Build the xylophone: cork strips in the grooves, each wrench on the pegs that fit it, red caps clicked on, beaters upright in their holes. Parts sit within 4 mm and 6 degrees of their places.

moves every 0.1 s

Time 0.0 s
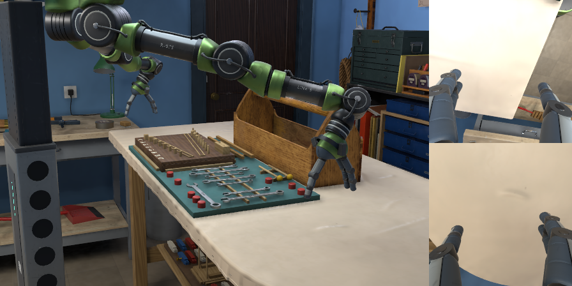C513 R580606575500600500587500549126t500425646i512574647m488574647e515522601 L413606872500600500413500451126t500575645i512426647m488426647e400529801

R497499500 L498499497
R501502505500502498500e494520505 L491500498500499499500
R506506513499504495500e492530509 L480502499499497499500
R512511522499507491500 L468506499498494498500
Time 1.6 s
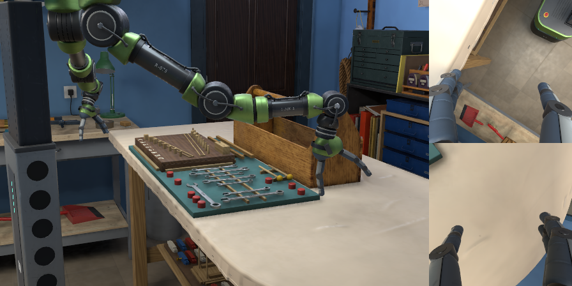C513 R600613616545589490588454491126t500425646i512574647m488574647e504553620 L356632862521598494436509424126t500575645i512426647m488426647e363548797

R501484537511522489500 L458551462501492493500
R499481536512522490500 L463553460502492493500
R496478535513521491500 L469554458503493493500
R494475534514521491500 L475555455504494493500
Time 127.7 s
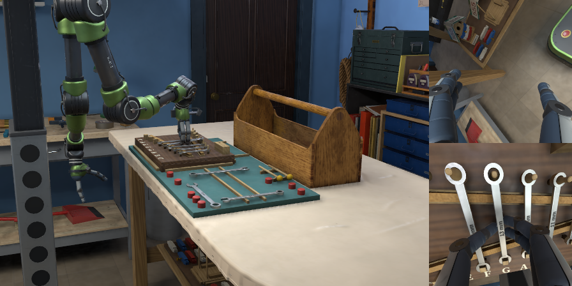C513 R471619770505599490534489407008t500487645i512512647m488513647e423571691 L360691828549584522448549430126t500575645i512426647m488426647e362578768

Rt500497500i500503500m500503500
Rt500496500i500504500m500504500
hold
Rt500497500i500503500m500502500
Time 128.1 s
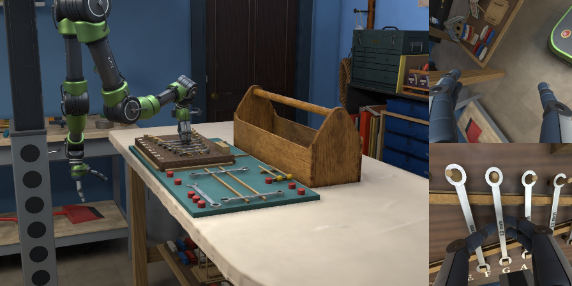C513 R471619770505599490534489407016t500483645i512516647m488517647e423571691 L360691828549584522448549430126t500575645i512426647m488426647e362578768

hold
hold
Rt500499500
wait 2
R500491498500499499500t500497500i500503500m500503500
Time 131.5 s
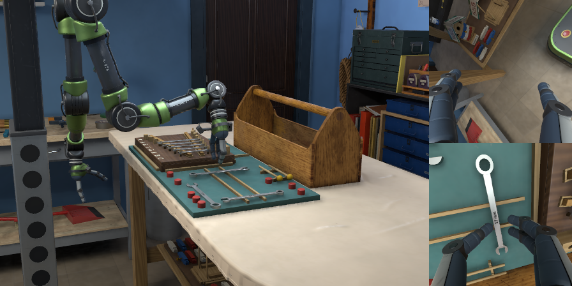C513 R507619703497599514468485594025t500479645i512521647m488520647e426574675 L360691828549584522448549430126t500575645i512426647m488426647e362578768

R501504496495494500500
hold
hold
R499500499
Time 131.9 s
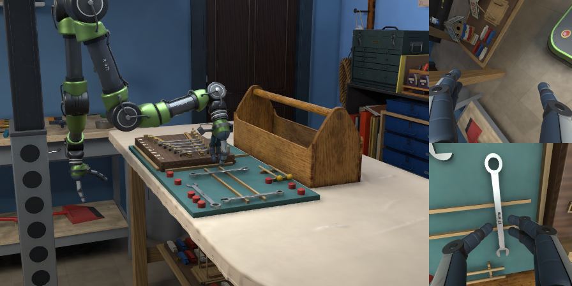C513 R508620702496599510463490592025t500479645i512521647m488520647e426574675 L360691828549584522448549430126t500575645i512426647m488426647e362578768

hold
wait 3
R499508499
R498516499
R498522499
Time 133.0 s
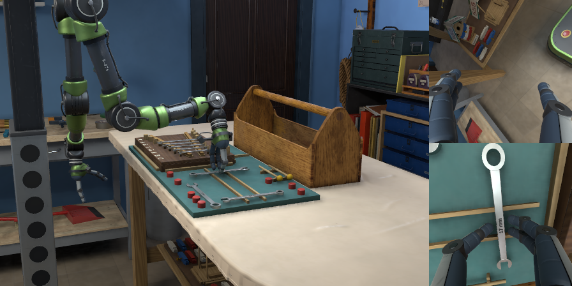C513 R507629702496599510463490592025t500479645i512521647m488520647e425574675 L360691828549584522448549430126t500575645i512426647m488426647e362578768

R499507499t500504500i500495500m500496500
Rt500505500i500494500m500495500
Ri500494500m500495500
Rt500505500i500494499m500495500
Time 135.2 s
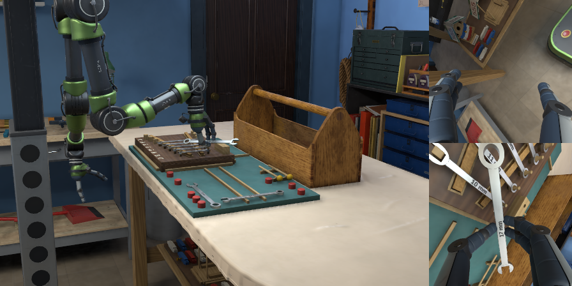C513 R498609730534580549531441574009t500487645i512512646m488513646e414577672 L360691828549584522448549430126t500575645i512426647m488426647e362578768

R470493570514551505500
R472496573510551509500
R473497574507550512500
R472499573504550516500
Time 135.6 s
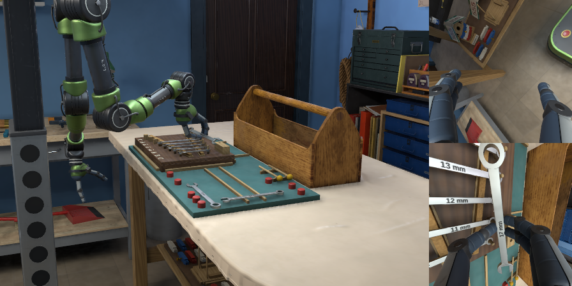C513 R489608756553578532571438533009t500487645i512512646m488513646e416575679 L360691828549584522448549430126t500575645i512426647m488426647e362578768

R471499568501549520500
R469499559499548524500
R467500550498547528500
R465501542499546529500
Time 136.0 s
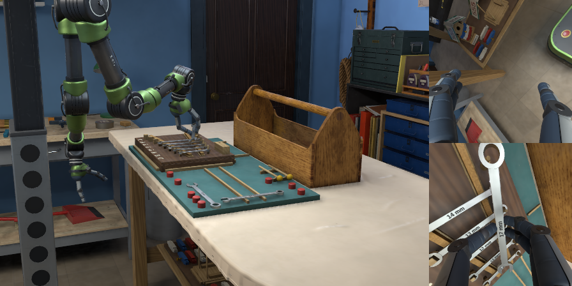C513 R480609774541591505591459490009t500487645i512512646m488513646e425569697 L360691828549584522448548430126t500575645i512426647m488426647e362578768

R464502538501546529500
R465502538503548525500
R465504540505549521500
R467505544505550515500
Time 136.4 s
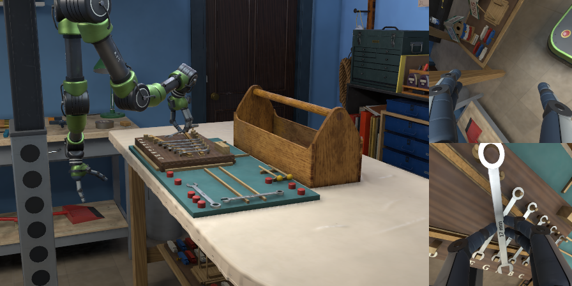C513 R468610786515599492581483443009t500487645i512512646m488513646e429563707 L360691828549584522448549430126t500575645i512426647m488426647e362578768

R470506545505549509500
R475506542503542505500
R481505535502535502500
R487504526502525500500
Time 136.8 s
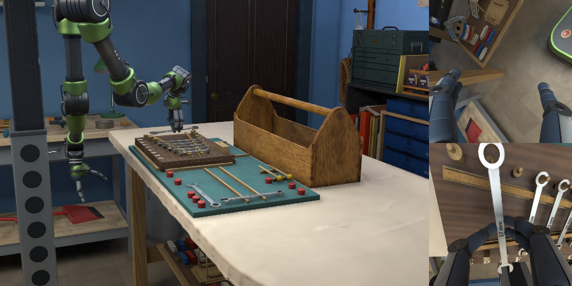C513 R460612800505599490549489413009t500487645i512512646m488513646e427561712 L360691828549584522448549430126t500575645i512426647m488426647e362578768

R491503517501517499500
R495501510501510499500
R496500506501506499500
hold
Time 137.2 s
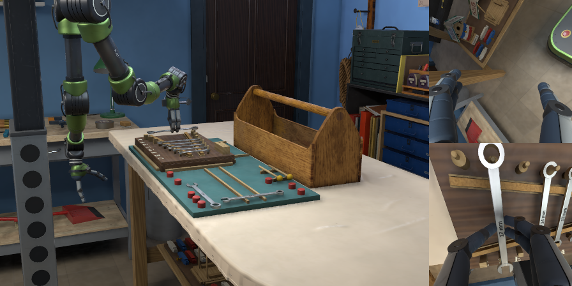C513 R458613804504599490537489408009t500487645i512512646m488513646e426560714 L360691828549584522448549430126t500575645i512426647m488426647e362578768

hold
R499499499500501500500
hold
hold
hold
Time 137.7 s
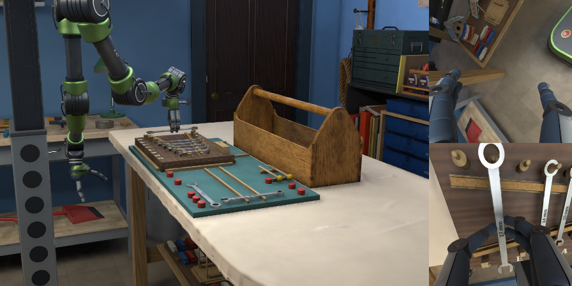C513 R458613804504599490536489407009t500487645i512512646m488513646e426560714 L360691828549584522448549430126t500575645i512426647m488426647e362578768

hold
R500500498
R500502498500501500500
R500505498
R500506499500502500500
R499507499
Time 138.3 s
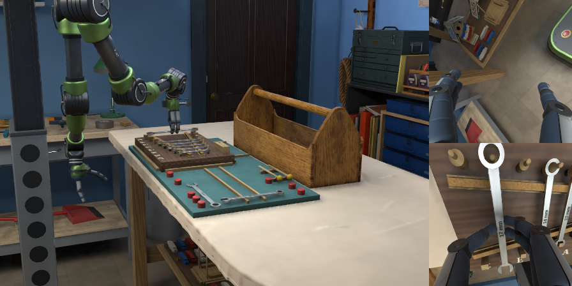C513 R458615804504599490535489407009t500487645i512512646m488513646e426560714 L360691828549584522448549430126t500575645i512426647m488426647e362578768

R499507499
R499507498
R499506498
R500506498
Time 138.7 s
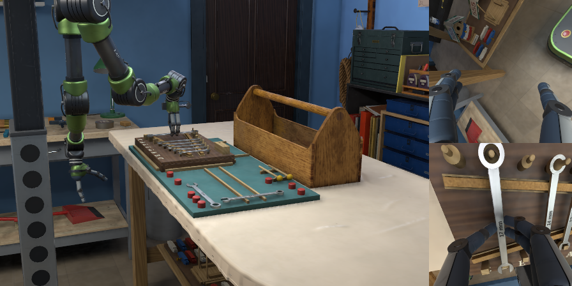C513 R458617804504599490535489407009t500487645i512512646m488513646e426560714 L360691828549584522448549430126t500575645i512426647m488426647e362578768

R500506499
R500506499t500512495i500489495m500489495
Rt500505498i500495498m500495498
Rt500499500i500501500m500501500
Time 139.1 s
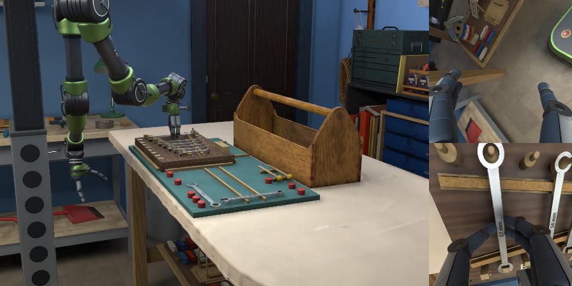C513 R458619804504599490534489407009t500486645i512512646m488513646e426560714 L360691828549584522448549430126t500575645i512426647m488426647e362578768

Rt500498500i500502500m500502500
R499499498500500501500t500497500i500503500m500503500
Rt500497500i500504500m500504500
Rt500497500
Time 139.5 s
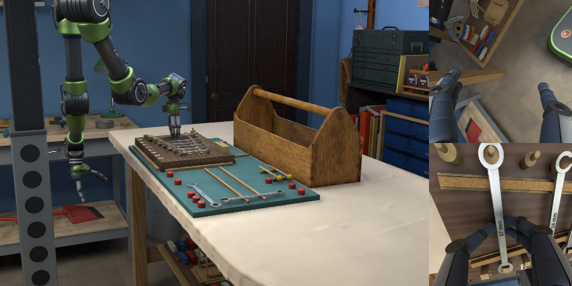C513 R458619804503599490535490407016t500483645i512516647m488516646e426560714 L360691828549584522448549430126t500575645i512426647m488426647e362578768

Ri500504500m500503500
hold
Rt500499500
hold
hold
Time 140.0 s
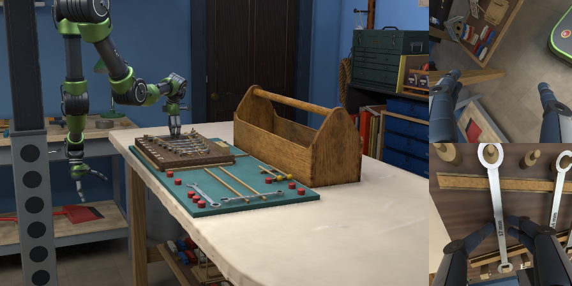C513 R458619804503599490535490407022t500480645i512519647m488519647e426560714 L360691828549584522448549430126t500575645i512426647m488426647e362578768

R500490498t500499500m500501500
R502481494
R507474482
R514475467500500499500
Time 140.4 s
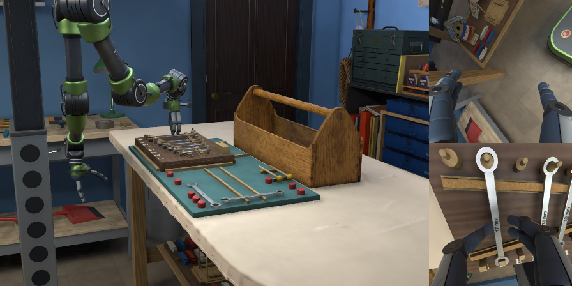C513 R459614801503599490535490407023t500480645i512519647m488520647e426560713 L360691828549584522448549430126t500575645i512426647m488426647e362578768

R521479451
R526484439
R529489432
R530492430
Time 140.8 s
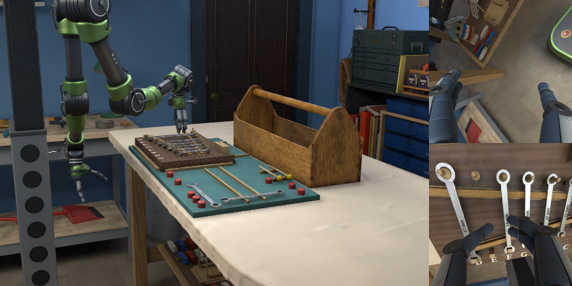C513 R468609783504599491535490407023t500480645i512519647m488520647e426566702 L360691828549584522448549430126t500575645i512426647m488426647e362578768

R530495430
R530497430499499500500
R530499430
R530500429
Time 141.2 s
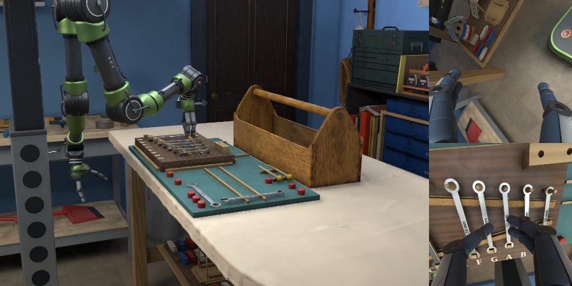C513 R477608761504599490535490407023t500480645i512519647m488520647e425571690 L360691828549584522448549430126t500575645i512426647m488426647e362578768

R530501429499500499500
R531502429
R531502430
R531503430
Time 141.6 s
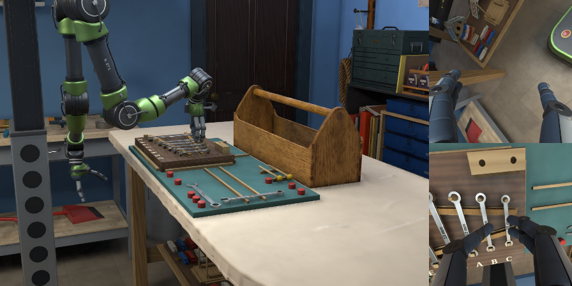C513 R488609739504599490535489407023t500480645i512519647m488520647e424574680 L360691828549584522448549430126t500575645i512426647m488426647e362578768

R530503430
R530504430
R531504430499499499500
R532505431499499498500
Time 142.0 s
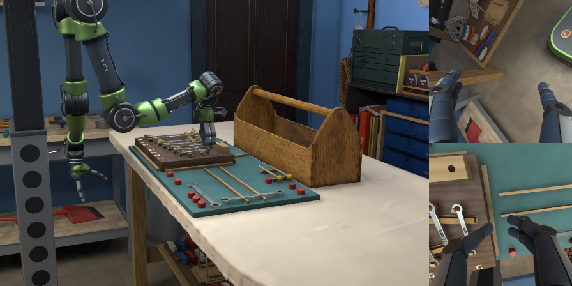C513 R498610718505599490535489407023t500480645i512519647m488520647e424574674 L360691828549584522448549430126t500575645i512426647m488426647e362578768

R533505431
R533505432498500497500
R534505432497500496500
R535505433496500495500
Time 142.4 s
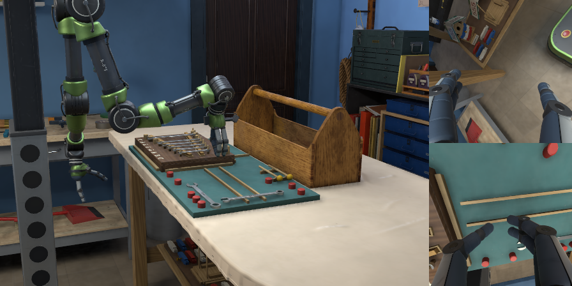C513 R509612696508599489535487407023t500480645i512519647m488520647e427574670 L360691828549584522448549430126t500575645i512426647m488426647e362578768

R535505433495499495500
R535506434495499494500
R533506433494499494500
R532507432494500495500
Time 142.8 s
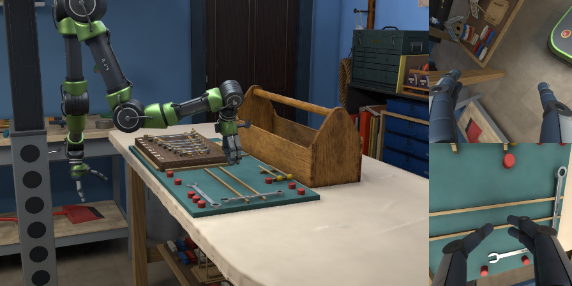C513 R520614675514598484535480409023t500480645i512519647m488520647e433572666 L360691828549584522448549430126t500575645i512426647m488426647e362578768

R530507432493500495500
R529507431494500496500
R526508431497500498500
R522508432500500502500
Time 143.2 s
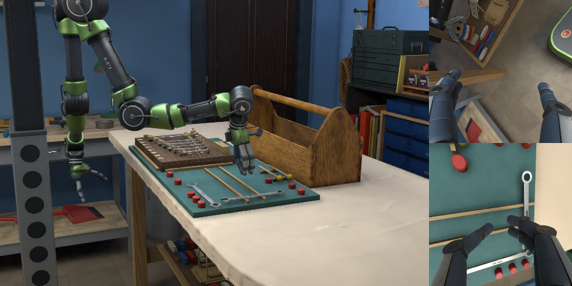C513 R529617654517596479535474410023t500480645i512519647m488520647e440570660 L360691828549584522448549430126t500575645i512426647m488426647e362578768

R517507439504500505500
R513506450507500507500
R509504464508500507500
R507503476507500505500
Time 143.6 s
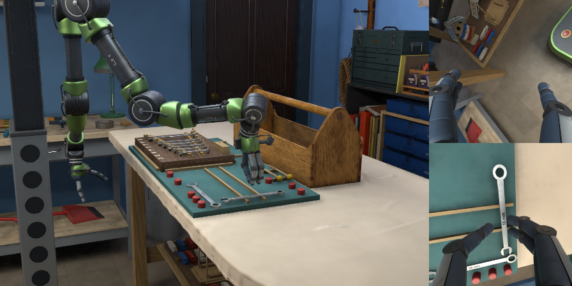C513 R534619638510598486536483408023t500480645i512519647m488520647e450564652 L360691828549584522448549430126t500575645i512426647m488426647e362578768

R504502486504500504500
R502501492503500502500
hold
hold
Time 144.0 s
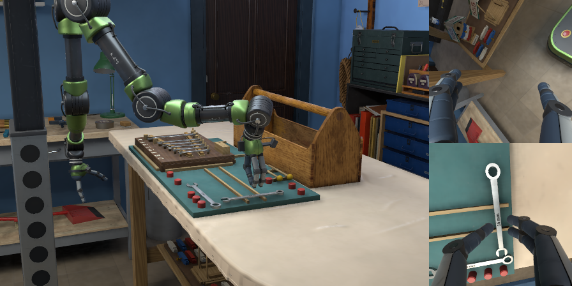C513 R535620636507599489536487408023t500480645i512519647m488520647e454561649 L360691828549584522448549430126t500575645i512426647m488426647e362578768

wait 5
R499499500
hold
R499499501
hold
hold
R498508501500500502500
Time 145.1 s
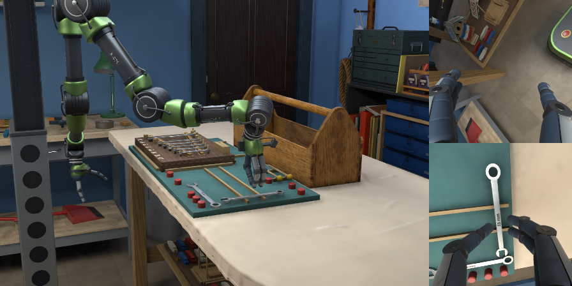C513 R535620636507599489536487408023t500480645i512519647m488520647e454561649 L360691828549584522448549430126t500575645i512426647m488426647e362578768

R499516500501501503500
R499522500
R500522500501501502500
R499518500500500501500
